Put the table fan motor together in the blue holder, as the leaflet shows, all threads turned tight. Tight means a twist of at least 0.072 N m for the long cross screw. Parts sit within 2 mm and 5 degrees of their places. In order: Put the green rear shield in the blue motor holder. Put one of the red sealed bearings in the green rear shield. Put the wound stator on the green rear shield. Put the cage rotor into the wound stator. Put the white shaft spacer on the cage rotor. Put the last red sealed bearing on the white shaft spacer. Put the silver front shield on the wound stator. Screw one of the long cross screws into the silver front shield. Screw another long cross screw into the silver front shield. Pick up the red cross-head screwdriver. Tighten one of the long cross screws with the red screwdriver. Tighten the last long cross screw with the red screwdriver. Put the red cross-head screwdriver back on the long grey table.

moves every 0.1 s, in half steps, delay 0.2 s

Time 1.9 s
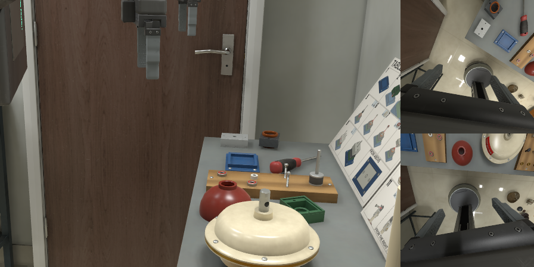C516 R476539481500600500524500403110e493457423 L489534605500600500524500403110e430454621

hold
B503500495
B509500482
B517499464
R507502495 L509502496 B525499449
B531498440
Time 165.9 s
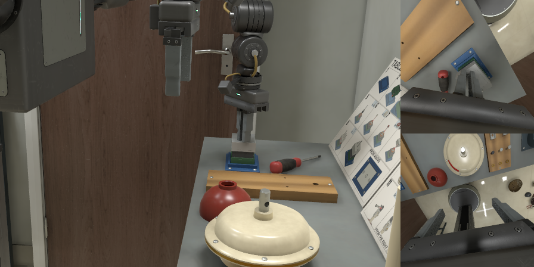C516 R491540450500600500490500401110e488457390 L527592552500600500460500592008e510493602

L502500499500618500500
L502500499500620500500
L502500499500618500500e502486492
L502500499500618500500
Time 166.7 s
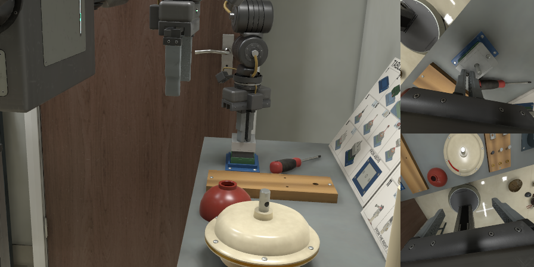C516 R491540451500600500490500401110e488457390 L527592552500600500595500531008e511490600

L501500497500620500500
L501500497500620500500e502504499
L501500497500620500500
L499500498498620501500
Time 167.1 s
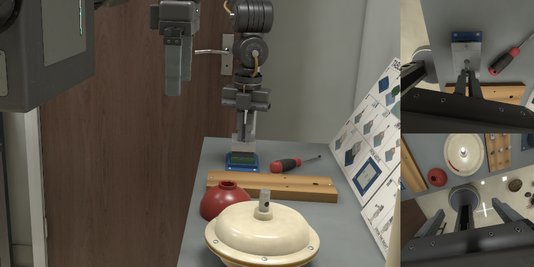C516 R491539451500600500490500401110e488457390 L528592552500600501587500450008e511489600

L499500498498594501510
L499500498498548501506
hold
L499500498500502500500
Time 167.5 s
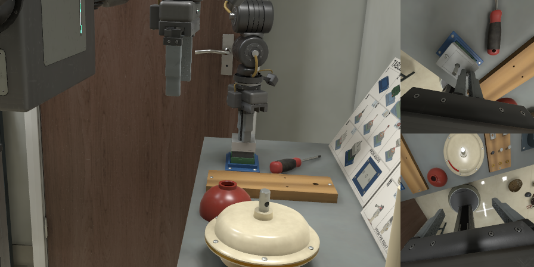C516 R491540451500600500490500401110e488457390 L528592552500600500541500409008e511489600

hold
hold
hold
hold
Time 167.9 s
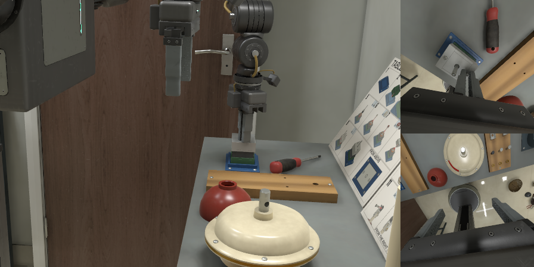C516 R491540451500600500490500401110e488457390 L528592552500600500539500408014e511489600

L500500500500474500500
L500500500500430500500
L500500500500396500500
L500498500500384500500
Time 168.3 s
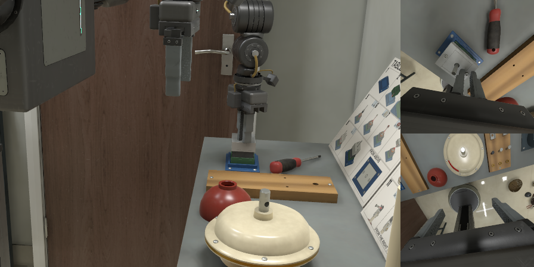C516 R491540450500600500490500401110e488457390 L528592551500600500558500419014e511490600

L500498500500382500500
L498500501500380500500e497508507
L500500500500380500500
L500500500502380499500
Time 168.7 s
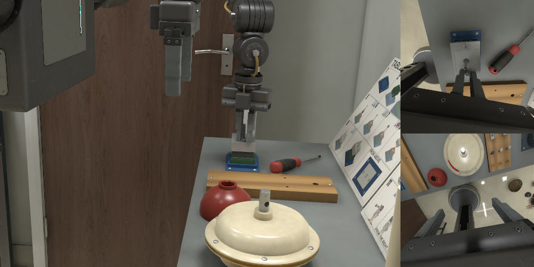C516 R491540451500600500490500401110e488457390 L527592552500600500600500498014e510493602

L500500500502380499500
L500500500500380500500
L500500500500382500500e499508503
L500500500500380500500
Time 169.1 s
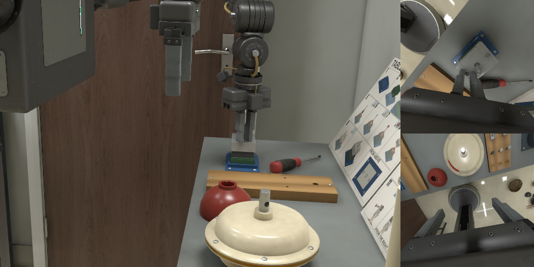C516 R491540450500600500490500401110e488457390 L527592552500600500576500565014e510495603

L500500500500382500500
L500500500500382500500e498506504
L500498500502382499500
L500498500502382499500
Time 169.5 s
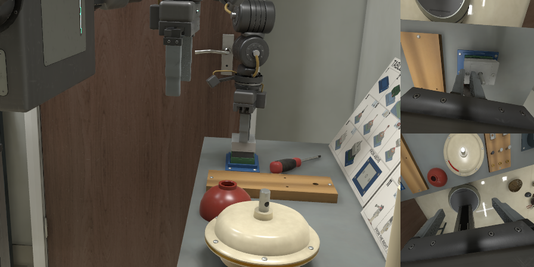C516 R491540450500600500490500401110e488457390 L528592552500600499503501600014e510497604

L499500498500382500500
L500500500500380500500
L498500501500380500500e501488497
L498500501500382500500
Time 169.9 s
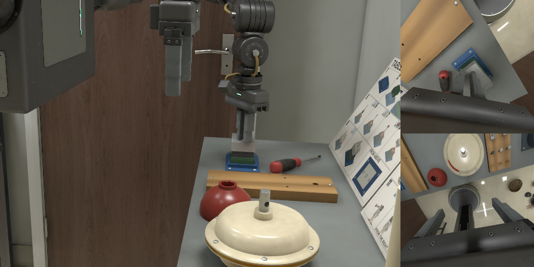C516 R491540451500600500490500401110e488457390 L528592552500600500420500561014e510499604

L499498498500382500500e501492497
L499500498500382500500
L500500500500382500500
L501500502500382500500e499506503
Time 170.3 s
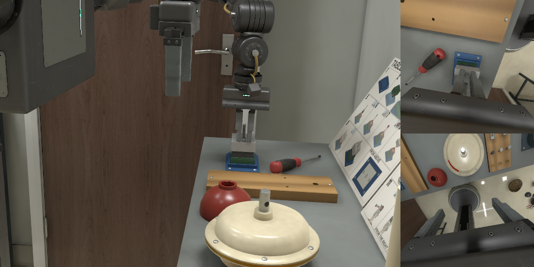C516 R491540450500600500490500401110e488457390 L527591551500600500400500493014e510498604

L501500502500380500500e503486493
L500500500500382500500
L499500498500380500500
L499500498500380500500e500506500
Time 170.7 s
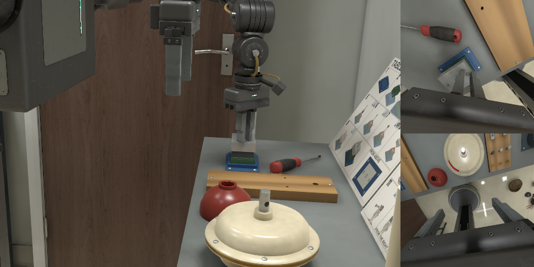C516 R491539451500600500490500401110e488457390 L528592552500600500438500421014e510497604

L498500501500406500500
L500498500500450500500
hold
L500500500500498500500
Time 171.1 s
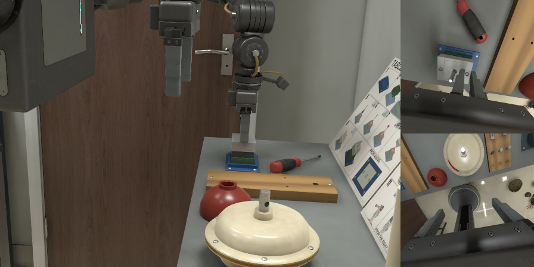C516 R491540451500600500490500401110e488457390 L528592552500600500497500400014e510498604

hold
L500500500500500500486
hold
hold
hold
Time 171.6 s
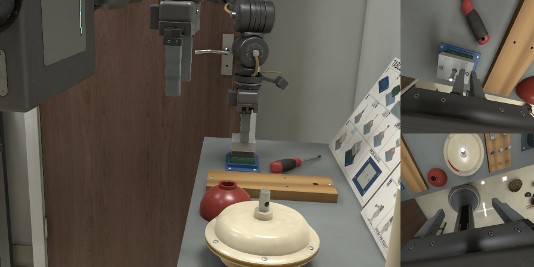C516 R491540451500600500490500401110e488457390 L528592552500600500498500400009e510498604

L500500500500508500500
L500500500500546500500
L500500500500590500500
L500500500500614500500e500488500
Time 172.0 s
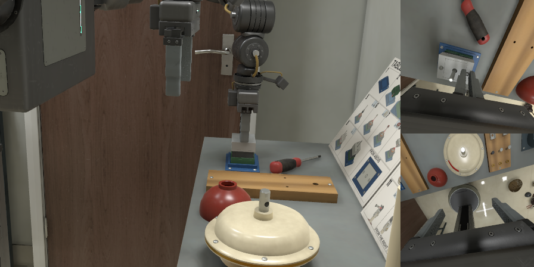C516 R491540450500600500490500401110e488457390 L528592552500600500486500401008e510498604

L500500500500618500500
L500500500500618500500
L500500500500620500500e501488497
L500500500500618500500
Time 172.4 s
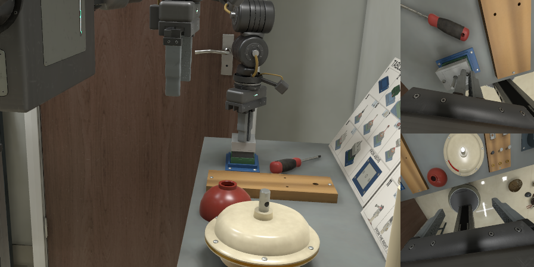C516 R491540450500600500490500401110e488457390 L528592552500600500425500434008e510497604

L500500500500618500500
L500500500500620500500e501488494
L500500500500620500500
L500500500500620500500
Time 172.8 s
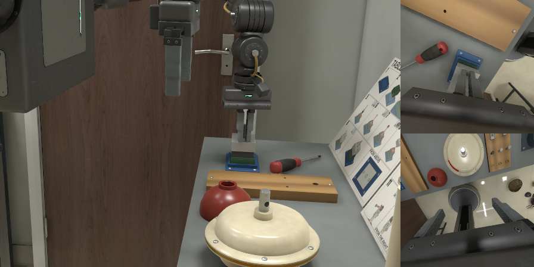C516 R491540450500600500490500401110e488457390 L527592552500600500402500522008e510494603

L500500500500620500500
L500500500500620500500e504486488
L500500500500618500500
L502500499500618500500
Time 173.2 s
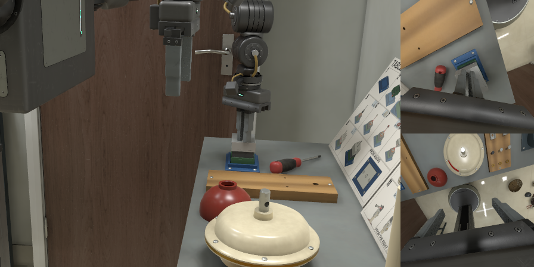C516 R491540451500600500490500401110e488457390 L527592552500600500442500582008e510492602

L502500499500618500500
L502500499500618500500e501486494
L502500499500618500500
L502500499500620500500e499502503
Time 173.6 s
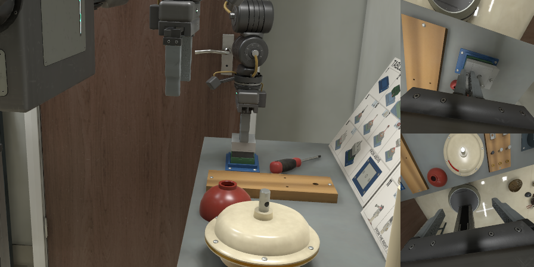C516 R491540451500600500490500401110e488457390 L527592552500600500521500598008e511490601

L502500499500618500500
L502500499500618500500
L502500499498618501500
L502500499498620501500
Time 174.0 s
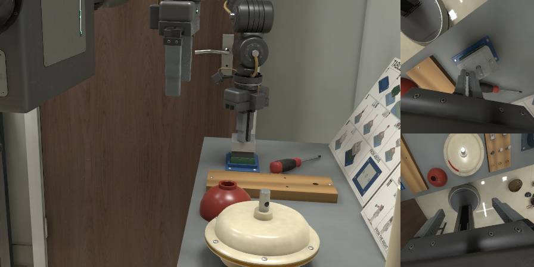C516 R491540451500600500490500401110e488457390 L527592552500600500587500550008e511490600

L501500497500620500500e499502506
L499500498500618500500
L499500498498620501500
L499500498498620501500
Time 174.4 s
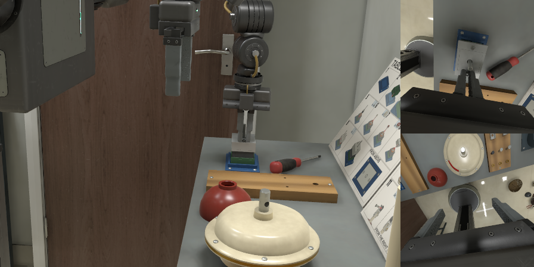C516 R491540451500600500490500401110e488457390 L527592552500600501595500469008e511490600

L499500498498612501500
L499500498500572500500
L499498498500530500500
hold
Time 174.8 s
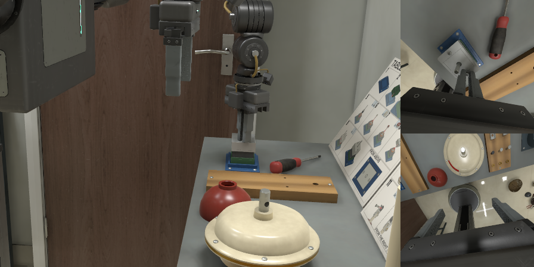C516 R491540451500600500490500401110e488457390 L528592552500600500546500411008e511489600

hold
L500498500500500500510
L500498500500500500506
hold
hold
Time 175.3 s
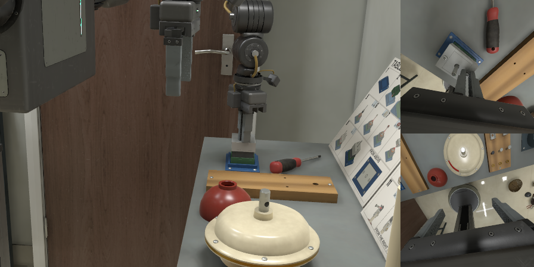C516 R491540451500600500490500401110e488457390 L528592552500600500540500408015e511489600

L500500500
hold
hold
hold
L500482500500498500500
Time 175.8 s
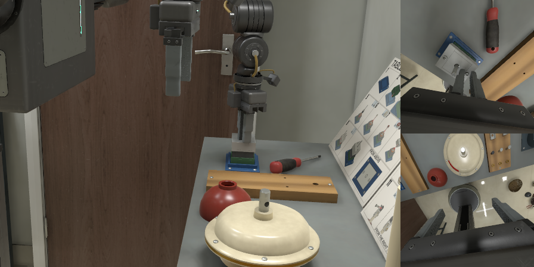C516 R491540451500600500490500401110e488457390 L528592552500600500540500408014e511489600

L503466501500488500500
L512468499500452500500
L518482497500414500536
L527494496500392500500e503502498
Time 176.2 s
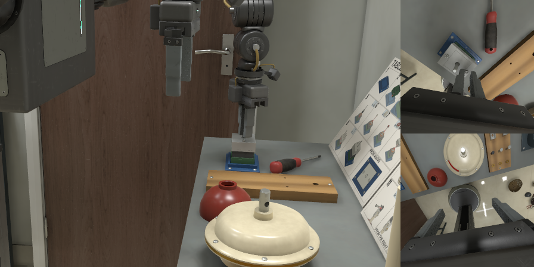C516 R491540450500600500490500401110e488457390 L528587552500600500552500415014e510486600

L528500498500386500500e505506494
L528504498500386500500e507512493
L528504498500386500500
L528506498500386500500
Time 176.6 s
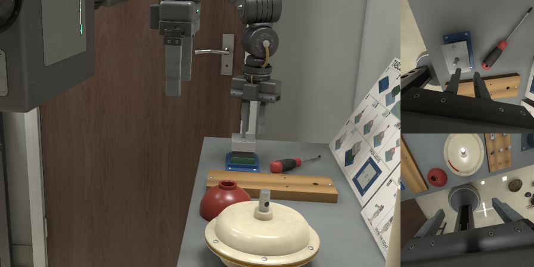C516 R491540450500600500490500401110e488457390 L534586551500600500597500475044e511488599

L528508498502386499500
L528510498502386499500
L527508496502386499500
L527508496499386498500e505516494
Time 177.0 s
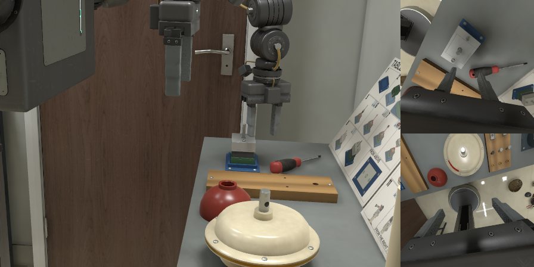C516 R491540451500600500490500401110e488457390 L540588551500600500585500552050e512492598

L525510497500386500500
L526510499500388500500
L526512499502386499500
L525512497502388499500e509514484
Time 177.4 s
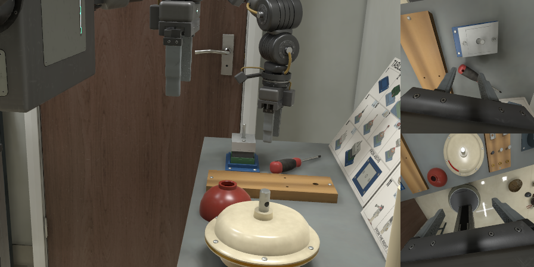C516 R491540450500600500490500401110e488457390 L545590550499600500522500598050e514497596

L523514498500394500500e507504485
L520510498500412500500e507502485
L513508498502430499500
L510506498502452499500
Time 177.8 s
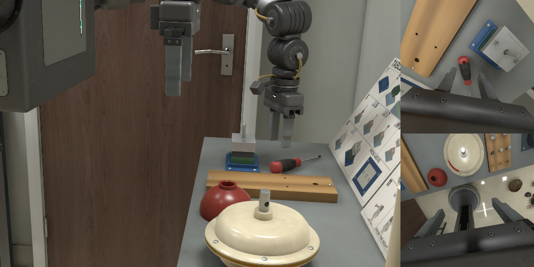C516 R491540450500600500490500401110e488457390 L550592550499600500451500587050e515499593

L507506500500470500500
L506506501500484500500
L504506499
hold
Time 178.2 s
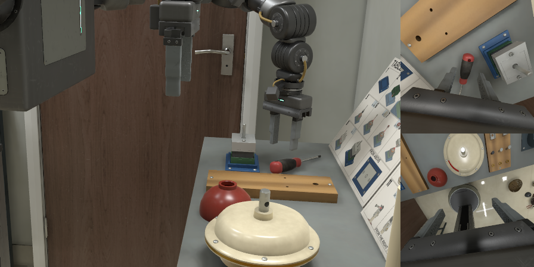C516 R491540451500600500490500401110e488457390 L552594550500600500431500572050e516501592

L502502499
L500502500
hold
hold
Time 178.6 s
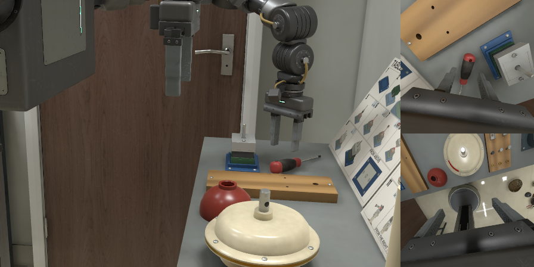C516 R491540450500600500490500401110e488457390 L552594549500600500430500572050e516501592

hold
L495514496
L493532493
L492548491
L494552495
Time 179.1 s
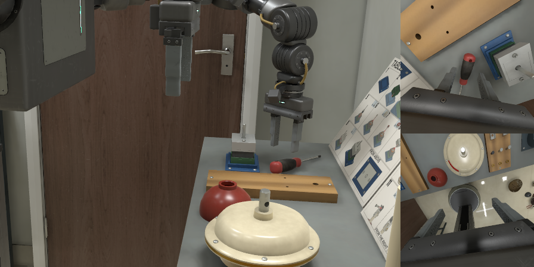C516 R491540450500600500490500401110e488457390 L551597549500600500431500572050e516503591

L496546498
L497534499499500498500
L497522499
L500514500
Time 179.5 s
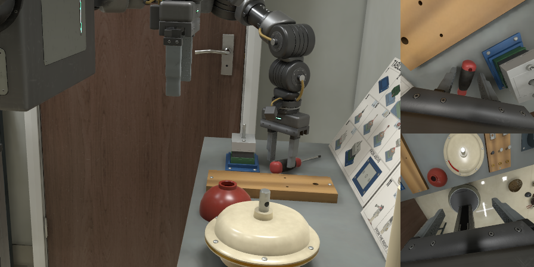C516 R491540450500600500490500401110e488457390 L551606548500600500431500572050e517509590

L500508500
L500506500
hold
hold
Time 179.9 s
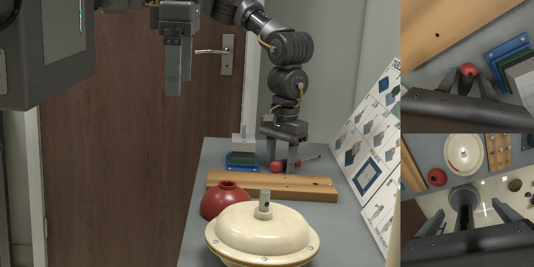C516 R491540450500600500490500401110e488457390 L550609548500600500431500572050e517511590

hold
L500498500500500500496
hold
hold
L500500500500500500496
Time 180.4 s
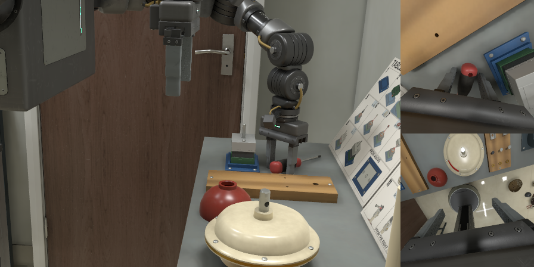C516 R491540450500600500490500401110e488457390 L550609548500600500431500572046e517511590

L500500500500500500496
L499500498500500500496
L499500498500500500496
L500500500500500500496
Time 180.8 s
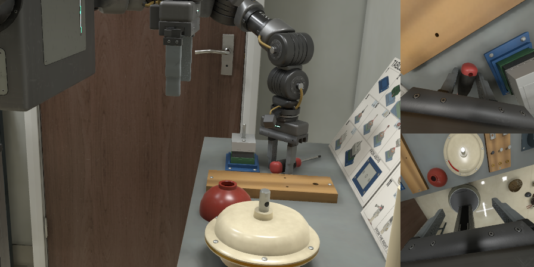C516 R491540450500600500490500401110e488457390 L550609548500600500431500572040e517511590

L500500500500500500496
L498500501500500500496
L498500501500500500496
hold
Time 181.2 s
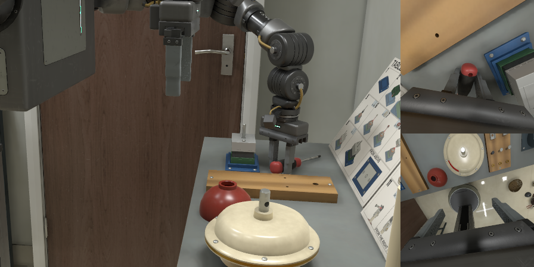C516 R491540450500600500490500401110e488457390 L550609548500600500431500572033e517511590

L500500500500500500496
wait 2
L501480497498498501500
L505460489497492502500
L518442466493472505500
L529436441491452508500
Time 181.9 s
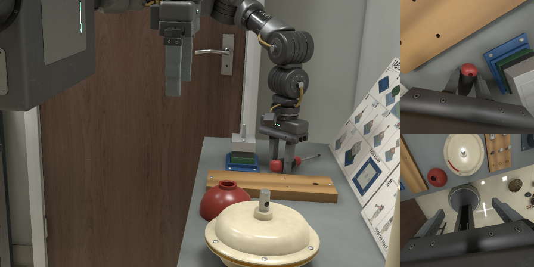C516 R491540451500600500490500401110e488457390 L551605547500600499429501570033e517509590

L547438424487434509500
L560446425484422509500
L570454439483416504500
L575460458482414503500
